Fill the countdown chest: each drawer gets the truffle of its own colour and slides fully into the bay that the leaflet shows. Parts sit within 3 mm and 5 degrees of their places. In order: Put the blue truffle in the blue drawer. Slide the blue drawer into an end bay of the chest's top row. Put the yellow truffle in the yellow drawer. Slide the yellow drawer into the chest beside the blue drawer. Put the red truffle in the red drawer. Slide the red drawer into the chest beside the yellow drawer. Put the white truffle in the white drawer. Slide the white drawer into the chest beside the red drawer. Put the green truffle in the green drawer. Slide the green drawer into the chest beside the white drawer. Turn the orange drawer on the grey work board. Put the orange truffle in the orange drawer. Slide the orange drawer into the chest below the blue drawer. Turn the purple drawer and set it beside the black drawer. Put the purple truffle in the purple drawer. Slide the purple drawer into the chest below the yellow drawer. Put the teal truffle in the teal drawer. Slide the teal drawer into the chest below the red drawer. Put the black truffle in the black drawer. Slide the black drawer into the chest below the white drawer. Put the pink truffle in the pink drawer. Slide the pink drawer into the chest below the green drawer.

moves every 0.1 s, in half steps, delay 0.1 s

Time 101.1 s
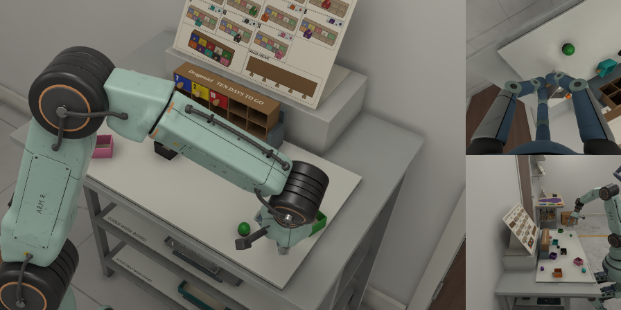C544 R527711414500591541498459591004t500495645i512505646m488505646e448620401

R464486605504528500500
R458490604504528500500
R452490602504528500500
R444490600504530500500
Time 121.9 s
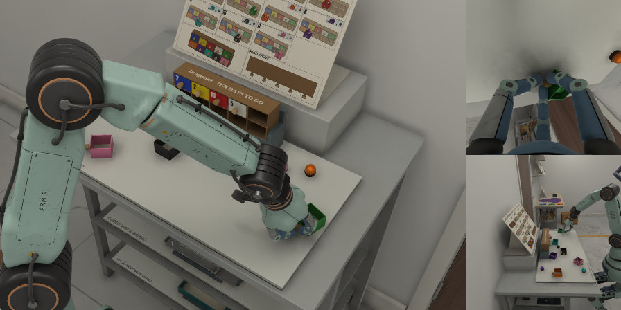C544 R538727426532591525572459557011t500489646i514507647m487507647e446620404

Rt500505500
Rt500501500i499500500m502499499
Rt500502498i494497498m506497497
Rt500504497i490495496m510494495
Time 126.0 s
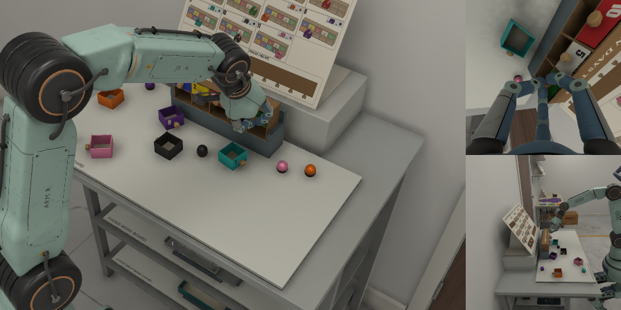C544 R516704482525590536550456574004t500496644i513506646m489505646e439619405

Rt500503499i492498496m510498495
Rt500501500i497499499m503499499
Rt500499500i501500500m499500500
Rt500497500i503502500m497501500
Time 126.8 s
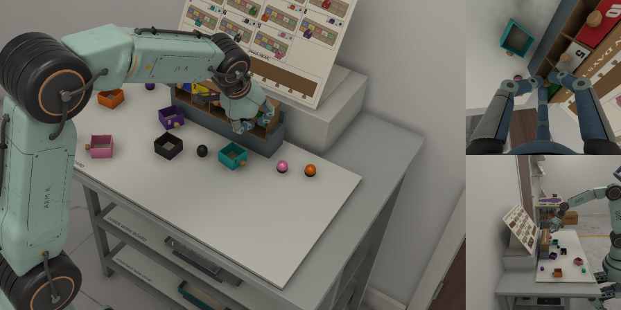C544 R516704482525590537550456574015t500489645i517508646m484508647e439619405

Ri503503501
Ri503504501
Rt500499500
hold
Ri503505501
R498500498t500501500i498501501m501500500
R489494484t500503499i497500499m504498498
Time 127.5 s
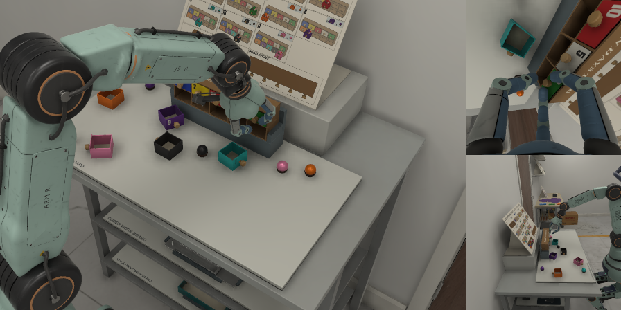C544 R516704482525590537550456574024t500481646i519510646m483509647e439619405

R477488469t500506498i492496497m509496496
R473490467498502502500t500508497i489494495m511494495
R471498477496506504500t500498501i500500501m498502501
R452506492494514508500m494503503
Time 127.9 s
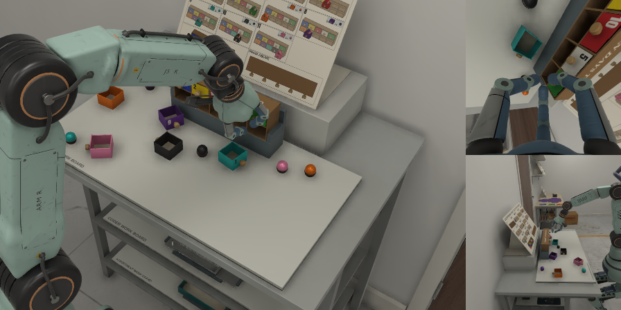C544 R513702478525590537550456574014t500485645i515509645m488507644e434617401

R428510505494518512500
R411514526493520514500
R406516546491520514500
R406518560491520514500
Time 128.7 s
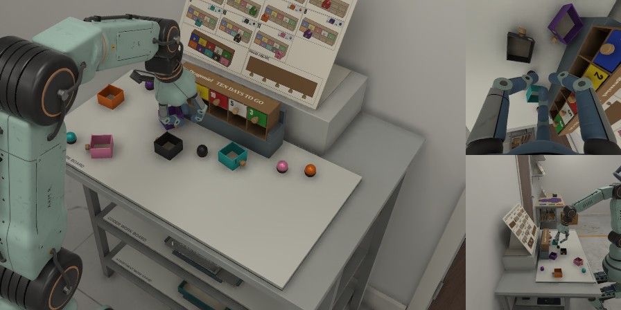C544 R477708491518596520575474560020t500482646i516510646m484509646e435618402

R407518568494520512500
R407518566494520512500
R409518566491520514500
R409518568491520514500
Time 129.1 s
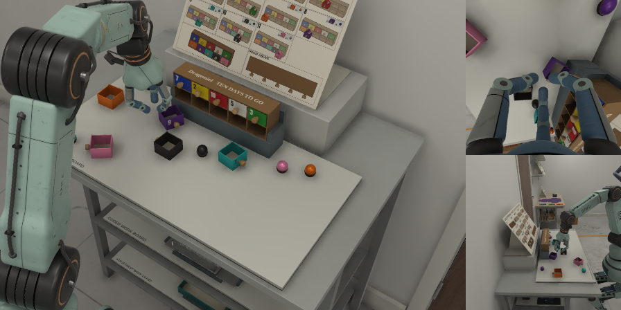C544 R459711503513598513584482550020t500482646i516510646m484509646e437622416

R411518568492522512500
R423516567494520510500
R439516568494518510500
R470512561496516510500
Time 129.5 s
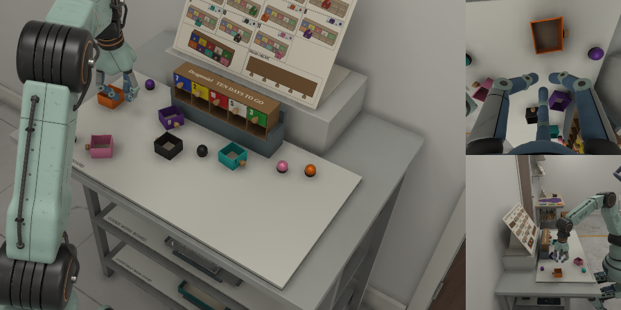C544 R439715517507600504593492537020t500482646i516510646m484509646e435629433

R502508550498512508500
R515510535500508506500
R515514523500506504500
R508510510
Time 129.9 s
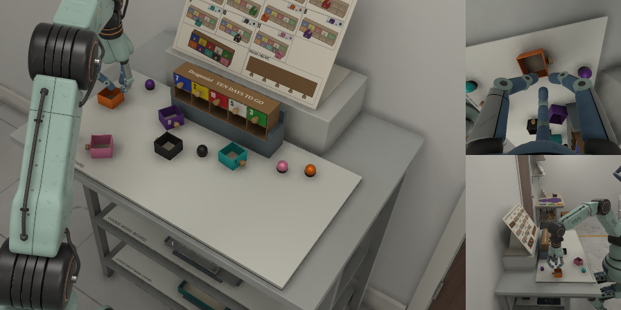C544 R435718530501600500597499526020t500482646i516510646m484509646e434638445

R502504502
hold
hold
hold
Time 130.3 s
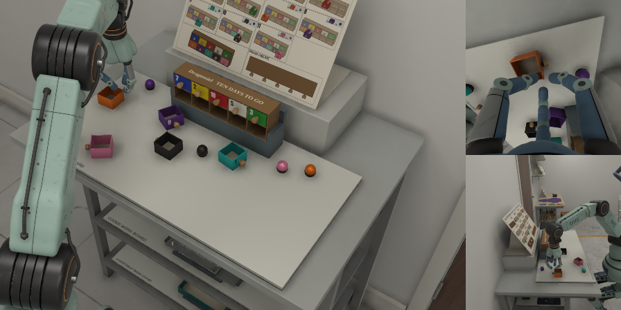C544 R436719532500600500597500525020t500482646i516510646m484509646e434639446

R500516500t500504500i497498500m504498500
R498530498
R498528498t500504500i496498500
R500516500t500504500i496498500m504498500
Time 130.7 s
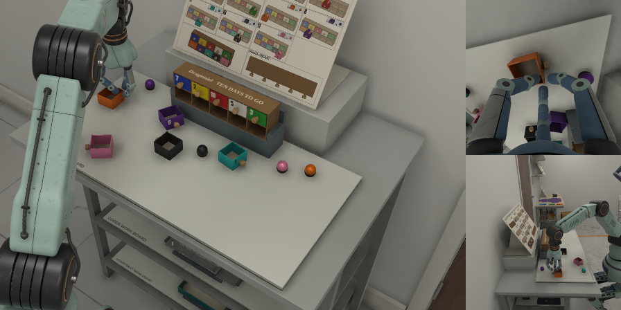C544 R435723531500600500597500525014t500485646i514508646m487507646e434639447

R500508500t500504500i496498500m504498500
Rt500504500i496497500m504498500
Rt500504500i496497500m504498500
Rt500504500i496497500m504498500
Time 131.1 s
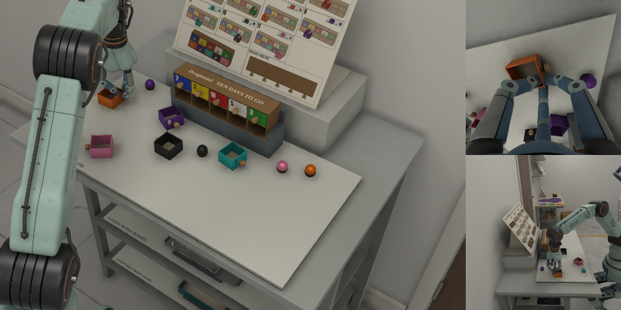C544 R435724531500600500597500525005t500490646i509506647m491505647e434640447

Rt500499500i498499500m500499500
Rt500503498i496498497m504497497
Rt500506496i492495494m508495494
Rt500509495i490494493m511494493
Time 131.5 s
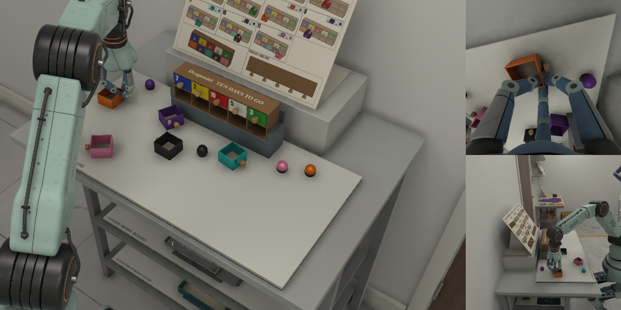C544 R435724531500600500597500525002t500490646i508505646m492504646e434640447

hold
R500496500i491495495
R500488500
R500476500500496500500
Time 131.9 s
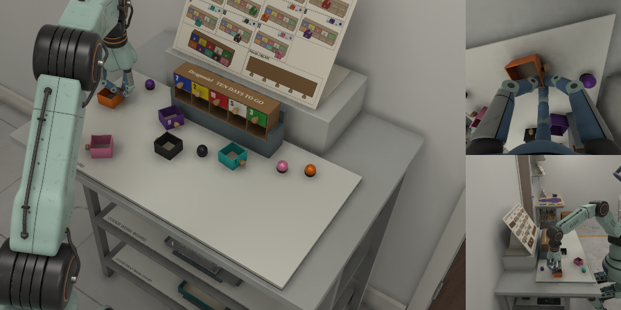C544 R435724531500600500597500525001t500491646i507504646m493504646e434640447

R500466500500488500500
R500460502500466500500
R502460502500442500500
R502472504500424498500
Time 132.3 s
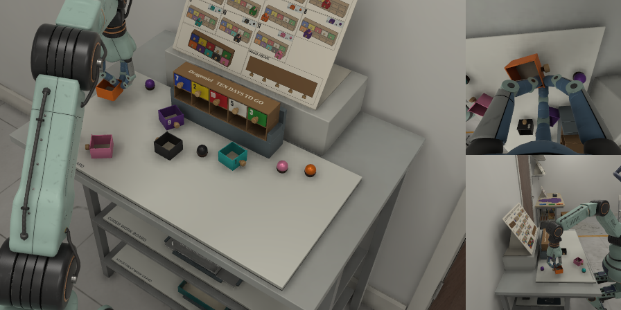C544 R435717532500600500593500537001t500491646i507504646m493504646e434639446

R502486504498414498500
R502498506498410500500
R504508506500412500500
R504522506500418498500
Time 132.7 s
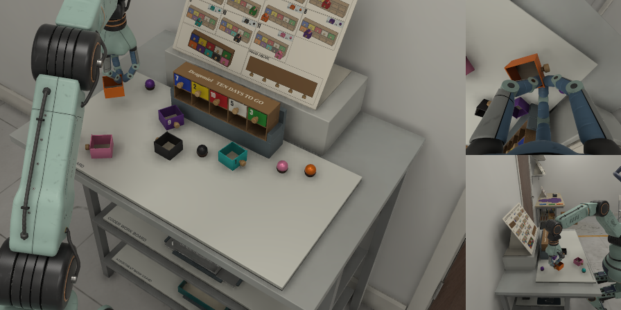C544 R436713532500600500554500584001t500491646i507504646m493504646e434639446

R502534504500430498500
R500540502500454500500
R500538500500480500500
R500528500500494500500
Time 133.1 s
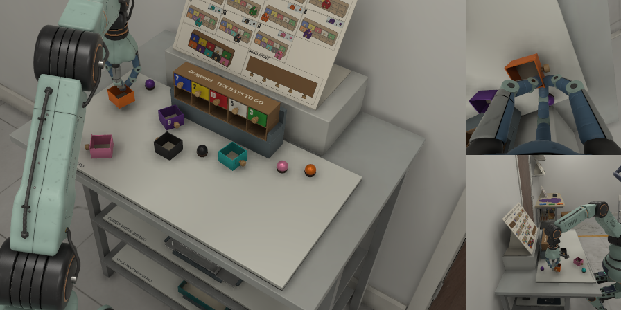C544 R436721533500600500505500600001t500491646i507504646m493504646e434641448

R500520500
hold
R500502500
hold
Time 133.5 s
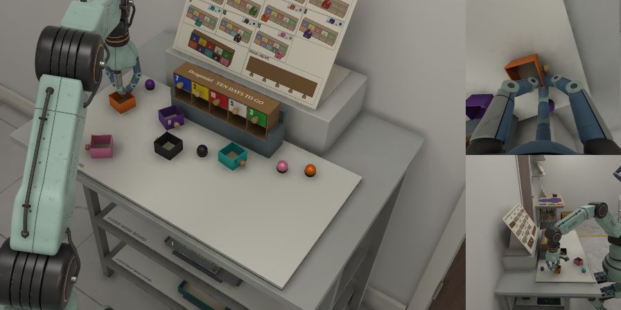C544 R436725533500600500504500600000t500492646i507504646m493504646e435641449

hold
R500500500500498500500t500504498i496497497m505497497
Rt500501500i499500500m501500500
R500500500500500500500t500498500i502501500m498501500
Rt500496500i503502500m496502500
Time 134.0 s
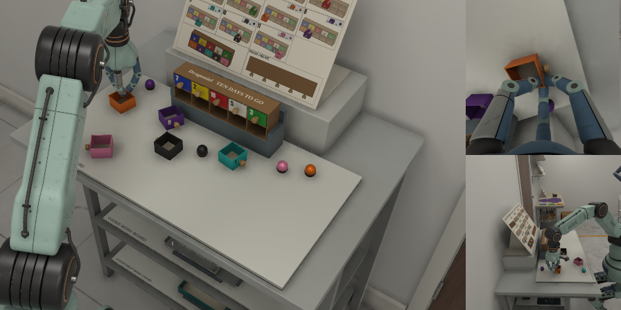C544 R436724533500600500503500600002t500491646i508505646m492505646e435641449

Rt500489500i510505500m490505500
Rt500482500i514508500m486508500
Rt500488501i511506501
hold
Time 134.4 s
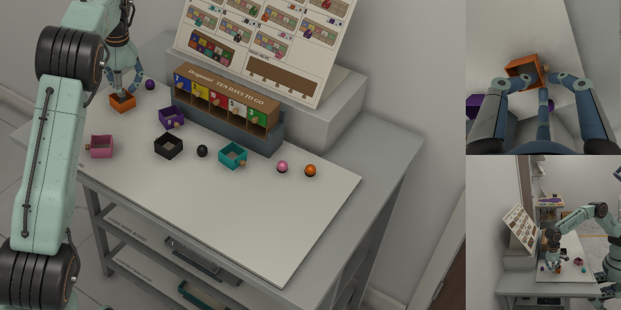C544 R436724533500600500503500600027t500477646i518510646m482510646e435641449

hold
Rm499500501
R500498500
R500496500
R500488500
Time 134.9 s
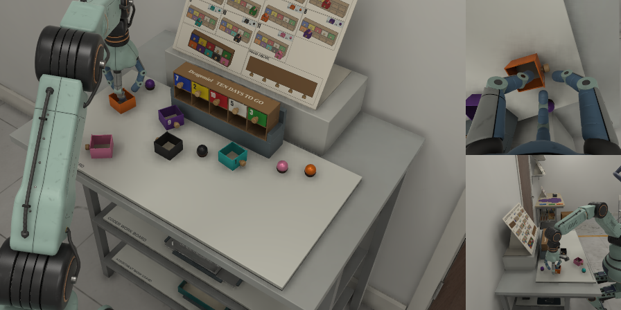C544 R436724533500600500503500600035t500474647i522512647m477513647e435641449

R500476500
R496468496
R492472488500502500500
R487480473500504500500
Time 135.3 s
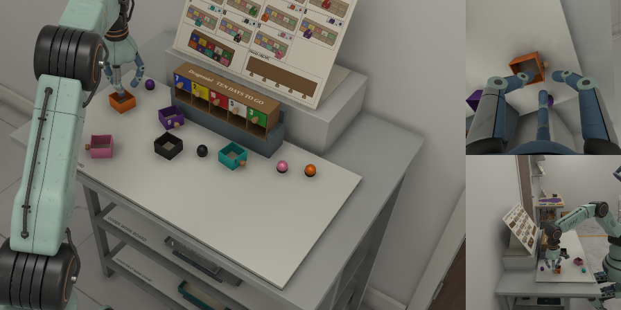C544 R436720533500600500503500600035t500474647i522512647m477513647e434640447

R482488457500506500500
R498496440500510500500
R535498429500512500500
R571498423498512500500
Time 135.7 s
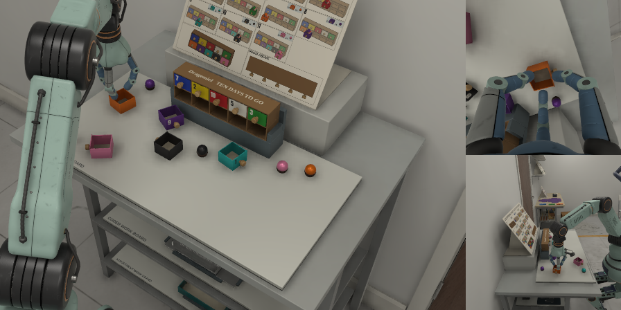C544 R434717524500600501508499600035t500474647i522512647m477513647e434633439

R591500424498514502500
R601500426498514500500
R605500426498514500500
R605500428500514500500
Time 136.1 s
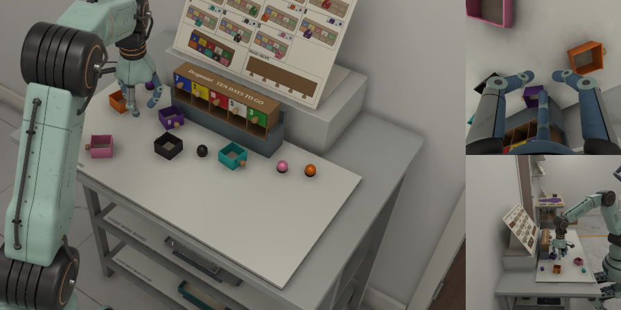C544 R452717508500600500518500598035t500474647i522512647m477513647e439626426

R605500428500514498500
R605498428498514498500
R605500428498514498500
R607500428498514498500
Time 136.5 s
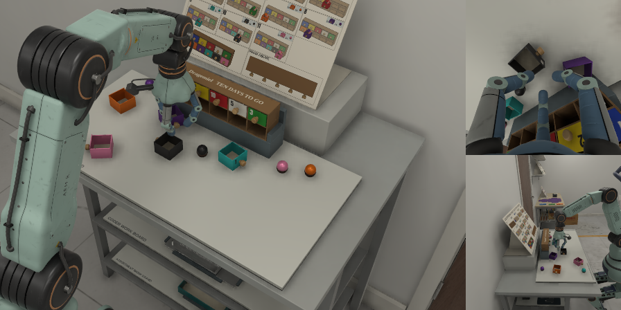C544 R475717492499600501529499596035t500474647i522512647m477513647e442623417

R605500428498512498500
R607500428498512498500
R605500428498514498500
R605500428498514498500
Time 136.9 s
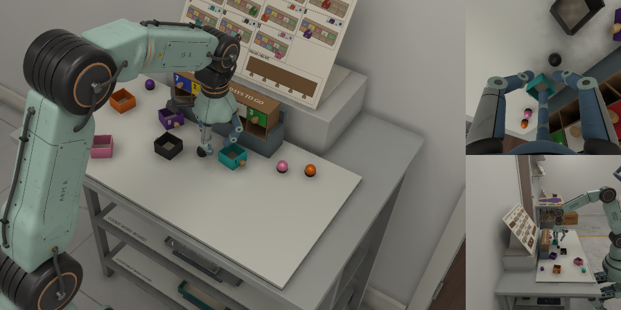C544 R499717476499600501538499592035t500474647i522512647m477513647e446623414

R607500428498514498500
R609500434498514498500
R614500443498516500500
R610500464498516500500
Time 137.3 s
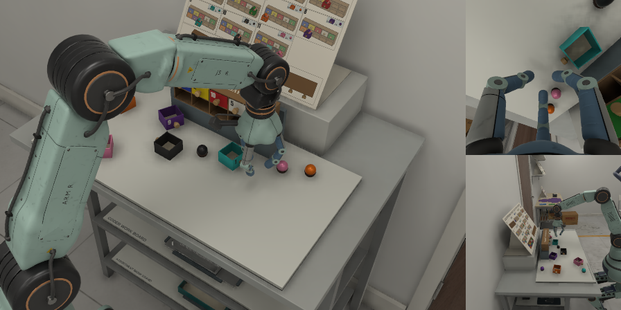C544 R522716461500600501548499588035t500474647i522512647m477513647e454626414

R596502494498514498500
R581504527498512498500
R568506559500512498500
R549512564500510498500
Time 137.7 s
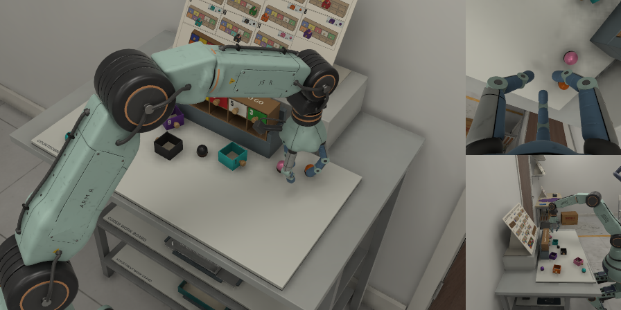C544 R543717459499600500557501582035t500474647i522512647m477513647e469635419

R530518547
R515516525502502498500
hold
hold
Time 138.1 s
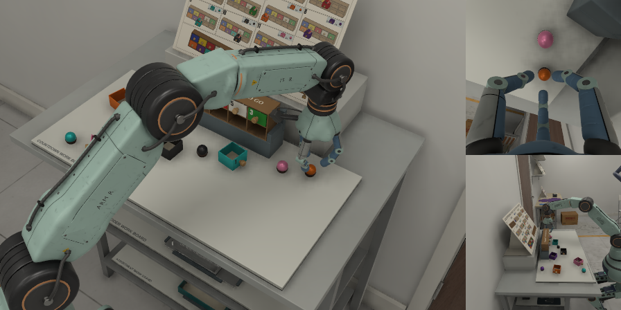C544 R551720469500600500561500579035t500474647i522512647m477513647e477645425

R500500500
hold
hold
R498520500t500506500i495497500m505497500
R498536500
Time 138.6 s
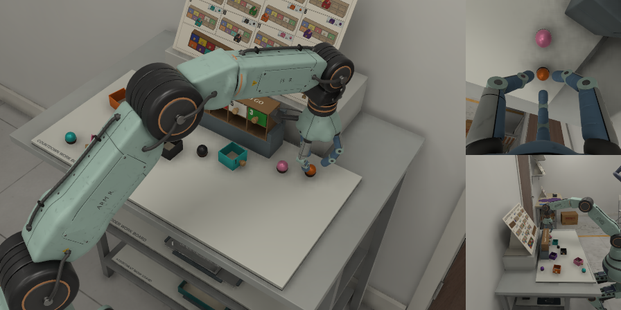C544 R551720470500600500561500579035t500474647i522512647m477513647e477644425

R500532500t500506500i495497500m505497500
R500518500t500506500i495497500m505497500
Rt500506500i495497500m505497500
Rt500502499i498499499m502499499
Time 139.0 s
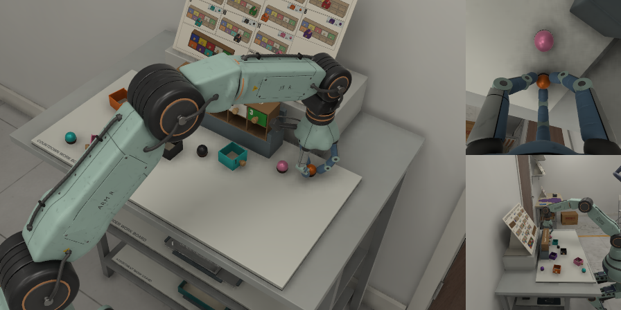C544 R551726470500600500561500579022t500481647i517510647m483510647e477645425

Rt500505497i494496496m507497496
Rt500508495i490494494m511494494
Rt500510496i489493494m512493494
Rt500509496
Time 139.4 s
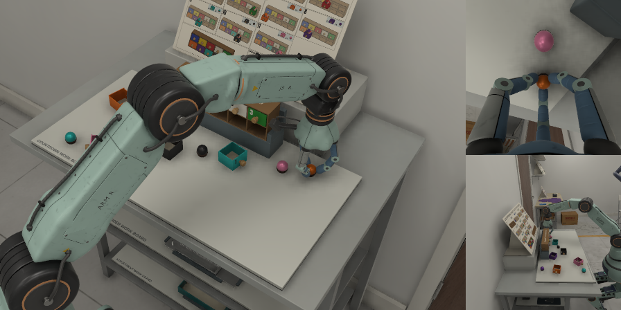C544 R550726469500600500561500579019t500483646i515509646m484509647e477645425

Rt500506497i492496496m508496496
Rt500505498i493496497m507496497
R500498500
R500484500
R496468496
R487450481500504500500
R477442465500506500500
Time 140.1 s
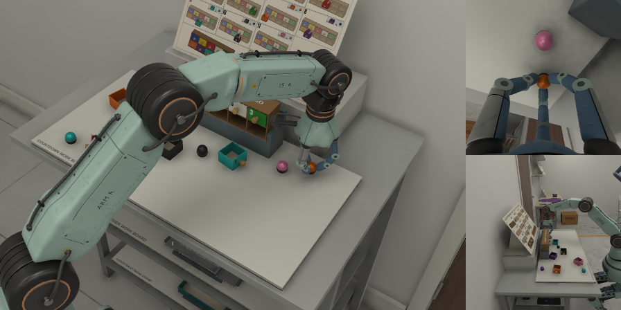C544 R550724469500600500561500579020t500482647i516509646m484509647e477644425

R462456448500508500500
R450480440498510500500
R432492457498512502500
R417496485500514502500
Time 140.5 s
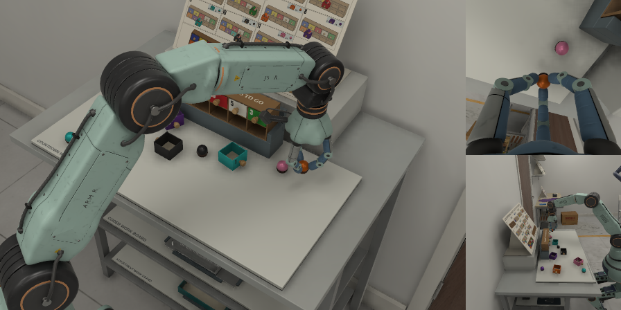C544 R543714459501600500566499575019t500483646i515509646m484509646e467634418

R403498518500516500500
R396500544500516500500
R396500560500516502500i494496497m506497497
R397500568500516502500
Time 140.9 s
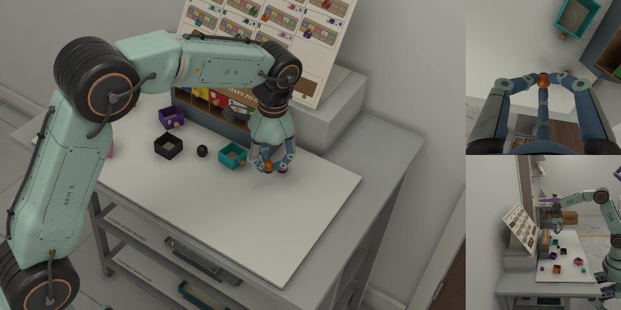C544 R525713460501600500573499568018t500483646i515509646m485508646e453625414

R399500570500516502500
R399500572502516502500
R399500570502514502500
R399498570502514502500
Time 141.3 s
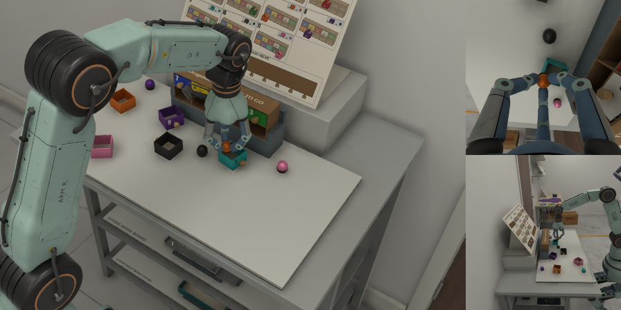C544 R502713474501600500581499559018t500483646i515508646m485508646e445623413

R399498572500514502500
R401500572500514504500
R399500572502516504500
R399500570502516502500
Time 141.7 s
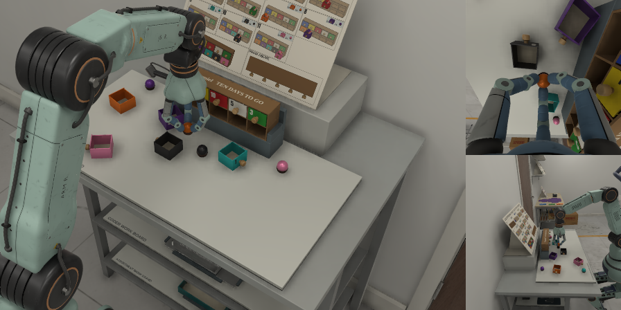C544 R477713491501600499587500549017t500484646i515508646m485508646e442623416

R399500570502514502500
R399500572502514502500
R401500572502516502500
R401502572502516502500
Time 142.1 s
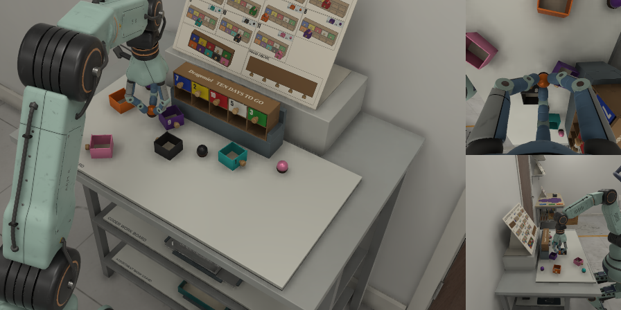C544 R455713506501600500592499538016t500484646i514508646m486508646e439625424

R413502571500514502500
R433502565500512502500
R466506553502510502500
R494512538502506502500
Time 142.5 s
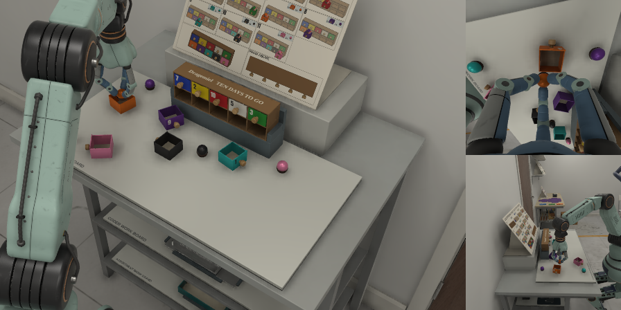C544 R438713519501600499596500529016t500484646i514508646m486508646e435631436

R507524522
R506532510
R504520502
R502506500
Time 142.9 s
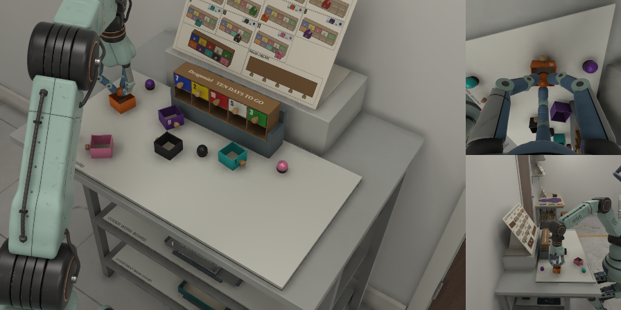C544 R436718526500600499597500525015t500485646i514507646m486507645e435635442

Rm503499499
R500500500500502500500
hold
Rt500503499i496498498m505497498
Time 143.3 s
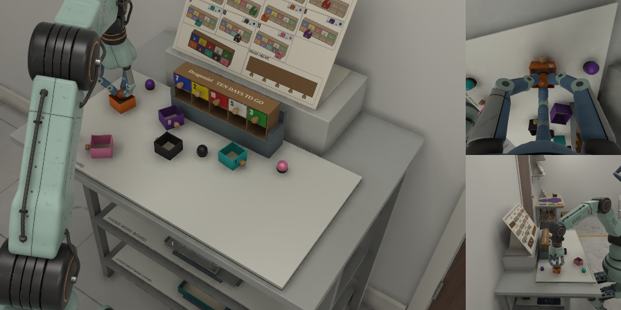C544 R436718526500600500597500525014t500485646i513507645m487507645e435635442

Rt500503499i496498499m505497498
Rt500500502i501501503m500500502
Rt500500502m499500503
Rt500501502i500500503m500500503
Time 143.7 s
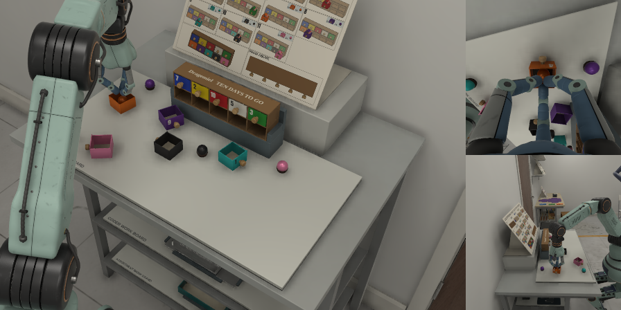C544 R436719526500600500597500524003t500489644i508504643m492505643e435635442

Rt500504501i497499501m503498501
Rt500504500i496498500m504498500
Rt500500499i499500500m500500499
R500494500t500499500i501500500m499501500
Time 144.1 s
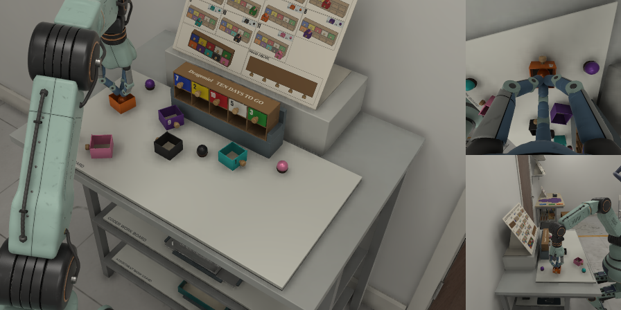C544 R436719526500600500597500524001t500492647i508505647m492504647e435635442

R502488500
R502498500
R502512500
R502512500
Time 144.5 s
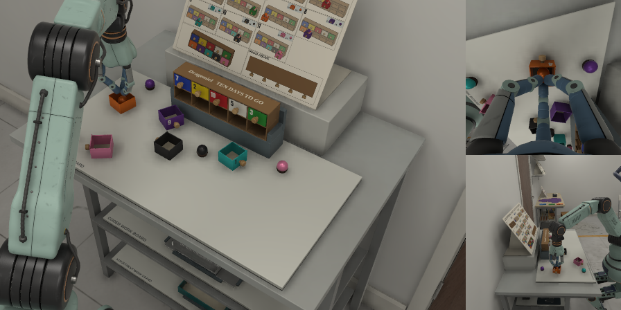C544 R436718526500600500597500524003t500490647i509505647m491505647e435635441

hold
hold
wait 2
R498512498
R498522498
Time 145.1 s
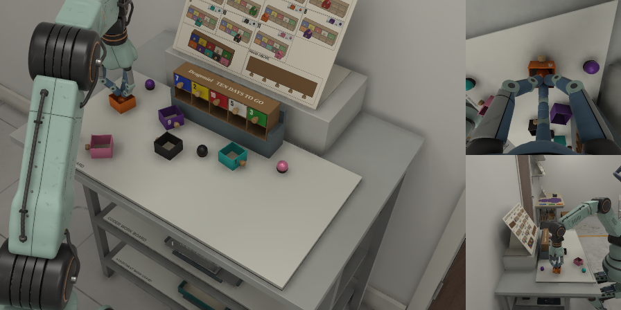C544 R437719526500600500597500524003t500490647i509505647m491505647e435635442

R500516500
R500506500
R498502500
R496504502
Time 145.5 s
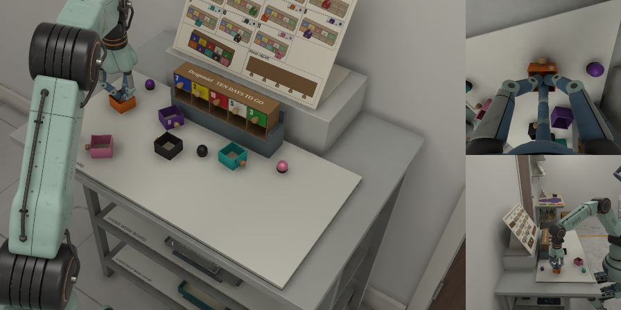C544 R436722526500600500597500524003t500490647i509505647m491505647e435636442

R496504502t500499500
R496500502
R498490500m500499500
R500478500
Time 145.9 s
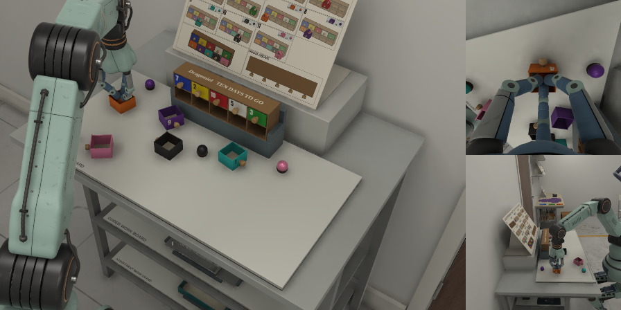C544 R436722526500600500597500524004t500490647i509505647m491505647e435636442

R500480500
hold
hold
R500496500t500495500i505503500m495503500
